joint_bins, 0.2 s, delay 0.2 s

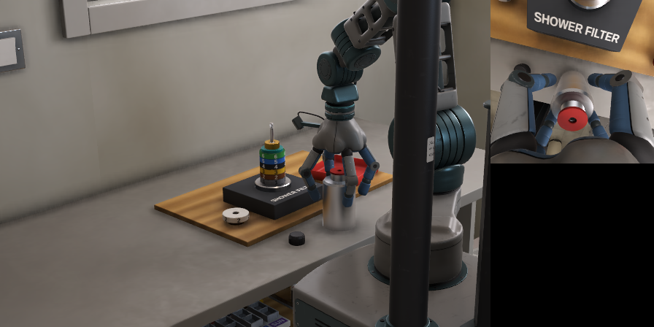R joints 56 -46 3 133 0 43 106, 422 -185 78, 0 0 -100, -44 -90 0, 82, tips 0 -51 157, 50 0 157, 0 51 157, -50 0 157. Torso joints 572. Base. Camera -704 939 702, 74 -58 -33, -62 -78 -3

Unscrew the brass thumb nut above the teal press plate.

120 136 114 108 131 163 146 91 128 134 128 122 128 127 128 123 127 134 128 128 128 128 128 128
